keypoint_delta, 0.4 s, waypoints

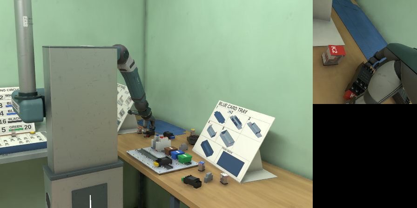R -32 535 1863, 0 100 8, 52 -7 85, 55, tips 15 -1 124, 15 93 125, 6 44 70. Base. Camera 556, 0 19 98, 100 -2 0

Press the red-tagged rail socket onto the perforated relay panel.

R482468462509500515492502486t501526500i501475500m500500495 B500500500
